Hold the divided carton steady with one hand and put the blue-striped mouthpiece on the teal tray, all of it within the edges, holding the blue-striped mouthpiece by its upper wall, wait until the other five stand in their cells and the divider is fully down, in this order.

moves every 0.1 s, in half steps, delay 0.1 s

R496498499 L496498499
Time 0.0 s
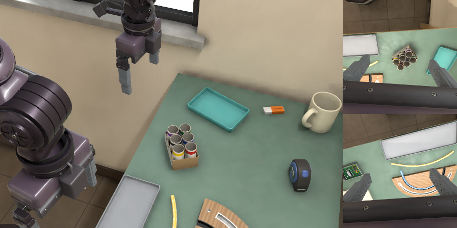C546 R462637326500600500546500589110e384543307 L483650421500600500546500589110e425562464

R499498506504504499500 L499494498500502500500
R502498517510512501500 L504490499499506498500e503486488
R503498528514520502500 L509486496499512498500e500476484
R507498537518524501500 L512480495499516498497e500468477
R509496544523526500500 L516478496497518497500e502470478
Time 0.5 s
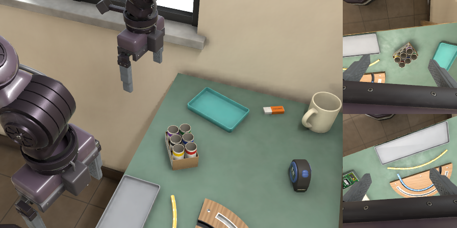C546 R463636332500599510558491581110e386545303 L486647420501600499553500585110e425557461

R508496543524528502500 L520474495497520497495
R509496544524528502500 L520474495497522497500
R511496546523528500500 L517474496497522497500
R509496546523528500500 L517474496497522497500
R508494543524528502500 L518474494497522497500
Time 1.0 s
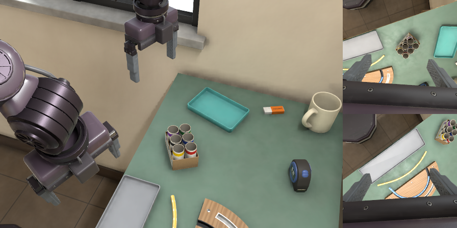C546 R467636343504595530576478562110e388551296 L492641419503600496568502573105e425553458

R510494542524528502500 L518474494497522497500
R512494542523528500500 L518474494497522497496
R511494544523526500500 L520474495497520497500
R512494542525528500500 L518474494495520497500
R512494542524528502500 L518476494497522497500
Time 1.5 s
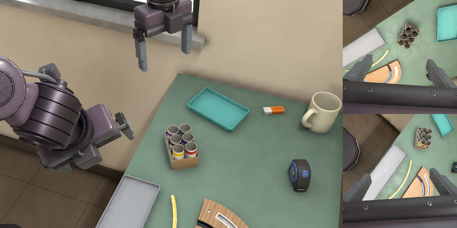C546 R471634357515585550590467529110e391561286 L498634418504599490583502555101e426550454

R510494542522528502500 L518476494497522497500
R512494542523528500500 L518474494497522495500
R512494542525528500500 L518474494497522495496
R510492542524528502500 L518474494497520497500
R512492540522528502500 L518474494497520497500
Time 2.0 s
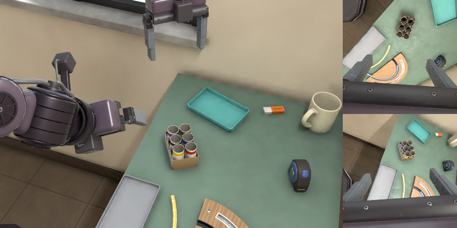C546 R475633368527574561594466500110e393568281 L504628417504599487592501538101e427547449

R513494538523528500500 L516476496497520497500
R512494540523528500500 L514480495497518497500
R512492540523528500500 L509482496497514497500
R512492540525526500500 L505486497499508498500
R511492538524526502500 L502492499500504500500
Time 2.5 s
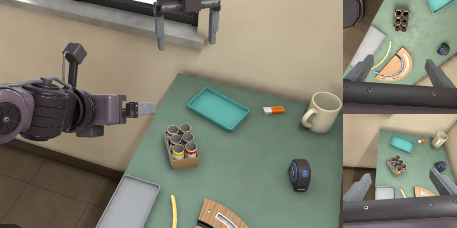C546 R480632379544561566590471467110e395578280 L509623416504598483597500523097e428545444

R513494536522528502500 L498496500500502500500
R513492536523528500500
R511494538523528500500
R511492538522528502500
R511492538522528502500
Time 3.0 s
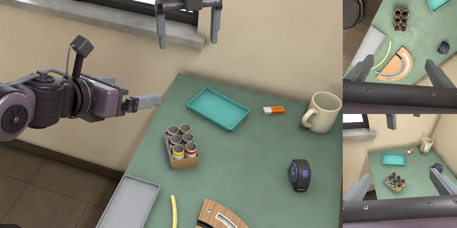C546 R484630390561547564577483439110e398588283 L509622416504598483598500521097e429545443

R514492535523528500500
R512494534523528500500
R510494527520524501500
R505496520515518500500
R501496511508510500500
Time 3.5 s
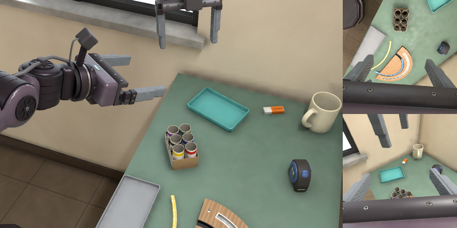C546 R489629399576535555559499419110e401598292 L509622416504598483598500521097e429545443

hold
R496498499
R496500499
hold
hold
hold
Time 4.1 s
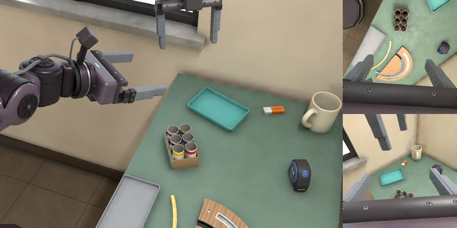C546 R489629400577534554558500418110e401598293 L509622416504599483598500521097e429545443

R494496499 L494496499
L492496498
hold
R496498499
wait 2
R496502499e501508504 L496502499e506508491
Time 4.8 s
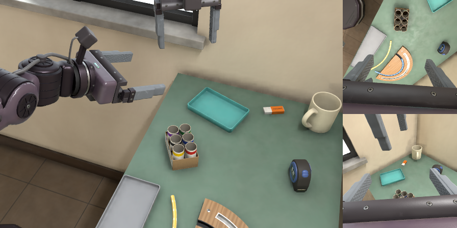C546 R489629400577534554558500418110e401598293 L509622415504598483598500521097e428544444

R496510499e501514504 L496510499e506516491
R496518499e501522504 L496518499e506524493
R496526499e501530504 L496526499e508532494
R496534499e501540504 L496534501e508540494
R498542500e501544504 L498542501e507544496
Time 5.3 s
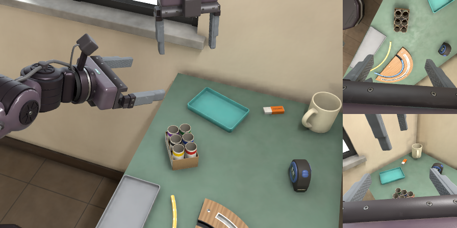C546 R488633400577534554558500418110e401603293 L509627415504599483598500521097e428549444

R498548500e501546504 L496548499e509546498
R496546499e501544504 L496546499e509546498
R496540499e501540504 L496538499e508542494
R496536499e501540504 L496536499e506540493
R496536499e501540504 L494538499e506542493
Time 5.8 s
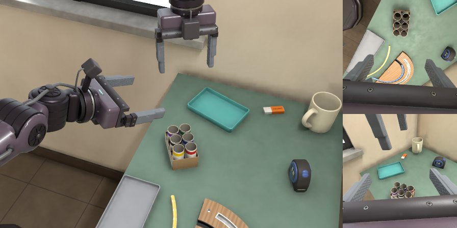C546 R488647400577534554558500418110e401617293 L509641416504598483598500521097e429563444

R496538499e501542504 L496538499e506544493
R496540499e501544504 L496538499e508544494
R498536500e501542504 L496538499e508542494
R499534498e501540504 L496536499e506542493
R496536499e501542502 L496536499e506544493
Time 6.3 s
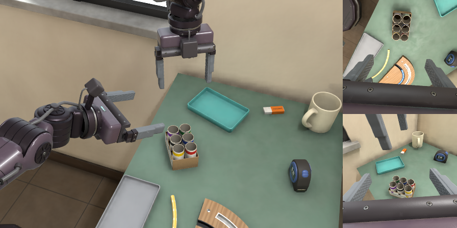C546 R489659400577534554558500418110e401628293 L509652416504599483598500521097e429574444

R496540499e501544504 L496540499e507546496
R496540499e501542504 L496538499e507544496
R496540499e501542504 L496538499e508542494
R496536499e501540504 L496538499e506542493
R499538498e501542504 L496538499e506544493
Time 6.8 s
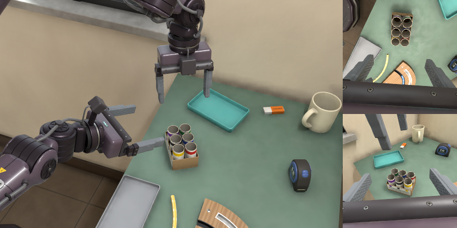C546 R488670400577534554558500418110e401640293 L509663415504599483598500521097e429586444

R498540500e501544504 L496538499e506544493
R496542499e501546504 L498542500e507546496
R496540499e501544502 L498540500e507544496
R498536500e501540504 L496536499e505542495
R498536500e501540504 L496536499e505542495
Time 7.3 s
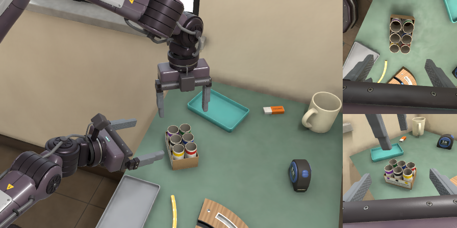C546 R488682400577534554558500418110e401651293 L509675415504598483598500521097e429597444

R496536499e501540502 L496538499e505542495
R496538499e501540502 L496538499e505542495
R499538498e501542502 L496536499e505542495
R498536500e501542502 L498536500e506542493
R496530499e501538502 L498530500e504540491
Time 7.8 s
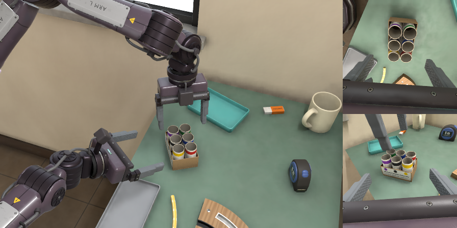C546 R488693400577534554558500418110e401662293 L509686415504598483598500521097e429609444

R496522499e501534502 L496524499e504536491
R498514500e501522502 L496514499e504524493
R498506500
hold
R496500499
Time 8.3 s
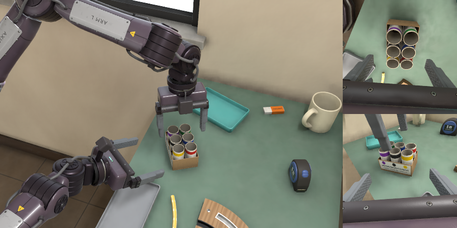C546 R488697400577534554558500418110e402667293 L509691415504598483598500521097e428613443

hold
hold
L498526500500500500496
L500554500500500500491
L500568500
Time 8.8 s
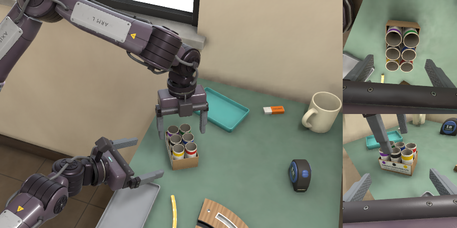C546 R488698400577534554558500418110e401667293 L509697415504599483598500521097e430616445

L498566500500500500487
L496556499
L496542499
L496522499
hold
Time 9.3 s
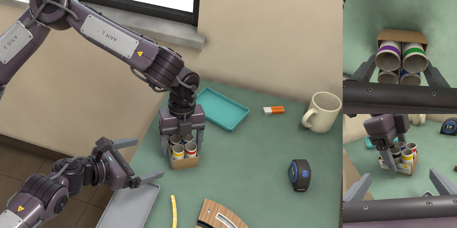C546 R488698400577534554558500418110e401667293 L509711416503599483598500521084e433622447

L498498500
L498498500498500500480
hold
hold
hold
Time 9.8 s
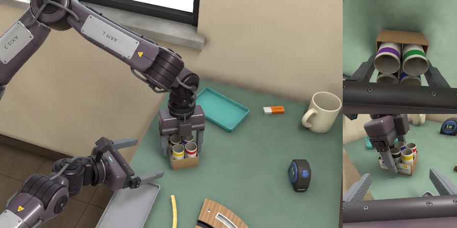C546 R488698400577534554558500418110e401667293 L509711416504598482598500521084e433622448

hold
hold
L496496499
L493488494502492500500
L490482491502484499500
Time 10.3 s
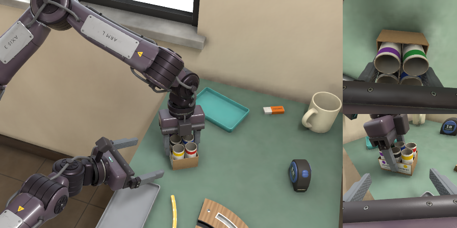C546 R488698400577534554558500418110e401667293 L509710415504598483597500524068e433621448

L485484486500474498500
L482492481498468500500
L482500483500468502500
L484502483500470500500
L488508489500480500500
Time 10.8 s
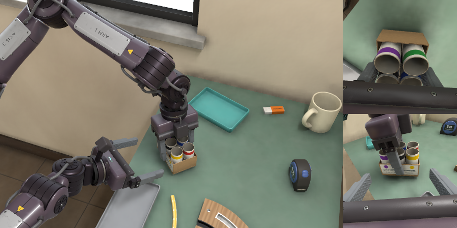C546 R488698400577534554558500418110e401667293 L505709411508598485588500547068e431622451

L493512494500492500500
L495510497500498500500
hold
hold
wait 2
L498500501500498500519
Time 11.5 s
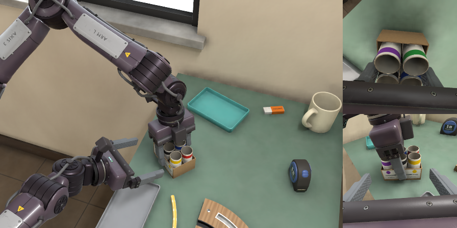C546 R488698400577534554558500418110e401667293 L504711410509598485585500553068e430624453

hold
hold
hold
hold
hold
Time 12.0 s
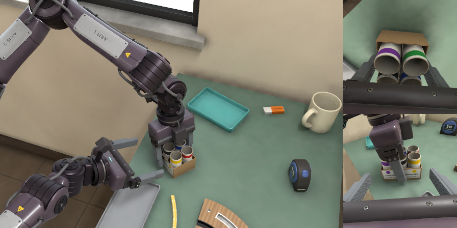C546 R488698400577534554558500418110e401667293 L504711410509598485584500554087e431624453

R500500500 L497492497
R512512509 L498470500
R526526519 L498444500500500500492
R533532523 L498426501500498500500
R535528523 L501422504500492500467
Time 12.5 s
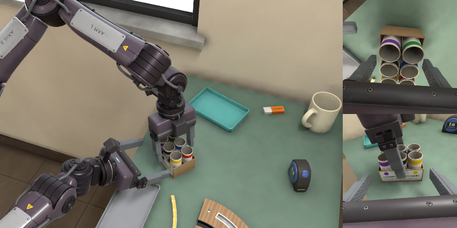C546 R494703404577534554558500418110e403669300 L505701410509598485584500554087e428620452

R532522521 L506444510500480500500
R525512517 L508474517502472500460
R512504509 L510488519502468500461
L510490517500470500462
L505492514500476500500
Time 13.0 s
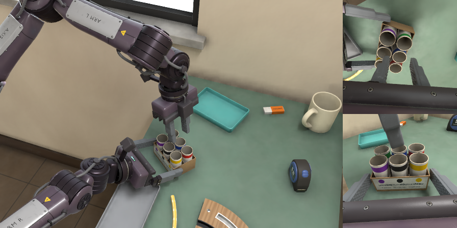C546 R500707408577534554558500418110e404671307 L507693414512598488570500572031e427618450

L504494509500482500500
L501494504500490498500
hold
L496498499500500500500
R498498500500500498488
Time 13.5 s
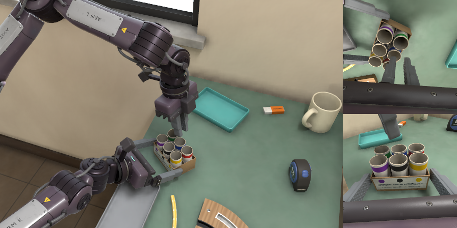C546 R500707408577534554558500418110e403671307 L508692416514598489561500579014e427618451

hold
R496498499500500500500
R496498499
hold
hold
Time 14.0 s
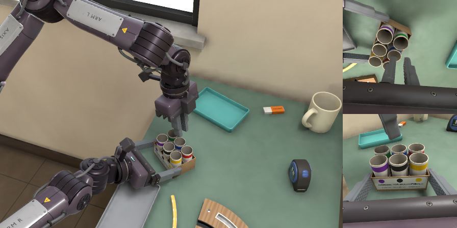C546 R500707408577534554558500418101e403671307 L508692416514598489561500579014e427618451

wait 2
L500514498
L503528497500498500500
L503530497
L501526496
L501524496
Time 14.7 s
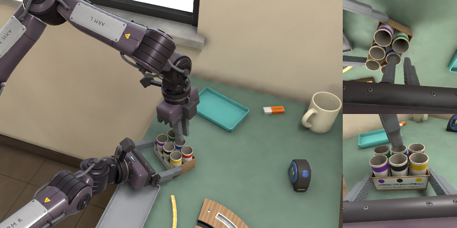C546 R500707408577534554558500418101e403671307 L509697416514599489561500580014e429620451

L500520498
L499510498
hold
L496498499
L496498499500500500497
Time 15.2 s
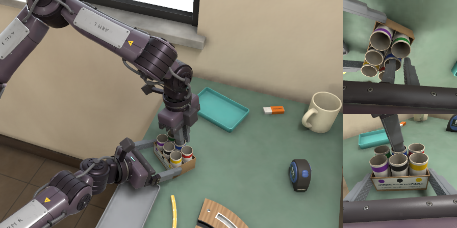C546 R500707408577534554558500418101e403671307 L510702415514598489561500580014e430622451

hold
L498498500500500500497
L498498500500500500497
hold
L496496499500500498497
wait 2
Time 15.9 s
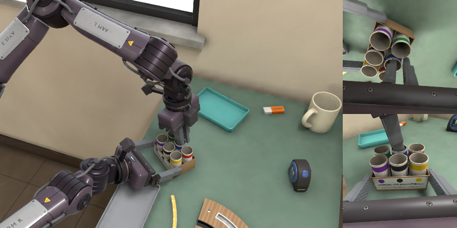C546 R500707408577534554558500418101e403671307 L510702415514598489561500580011e430622451

L498498501500500500497
hold
L498496500
L498486500
L496472499
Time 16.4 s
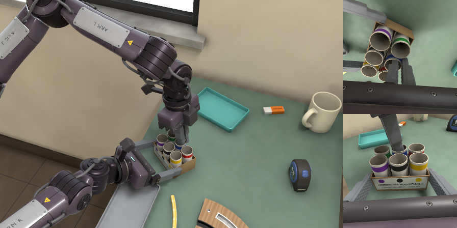C546 R500707408577534554558500418101e403671307 L510701415514598489561500580005e430622451

L496466499500500500506
L498466500
L498468500
L496468499
L496460499
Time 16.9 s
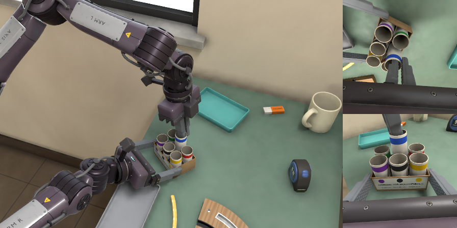C546 R500707408577534554558500418101e403671307 L510693415514598489561500579005e428618449

L498452500
L496454499
L496460499
L498476500
hold
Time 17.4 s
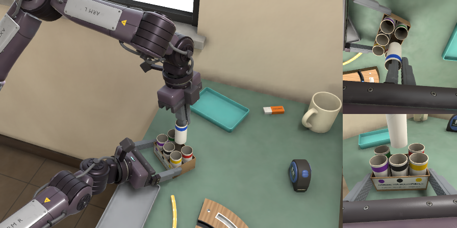C546 R500707408577534554558500418101e403671307 L510682415514598489561500580005e427614446

hold
hold
L510496519
L524496541
L538500561
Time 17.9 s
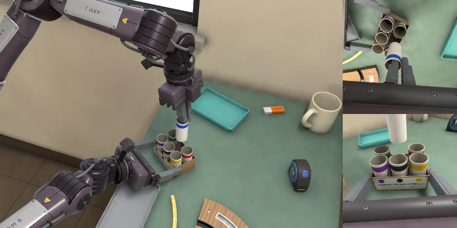C546 R500707408577534554558500418101e403671307 L511681417514599489561500580005e427614445

L547506576
L549516581
L549522581
L549526581
L550526579
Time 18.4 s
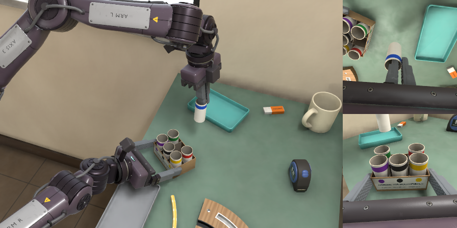C546 R500707408577534554558500418101e403671307 L526686440513599489561501579006e439622436

L549526576
L546524572e544580489
L535520558e528570505
L521512540e518558511
R496498499 L507504520e510536509
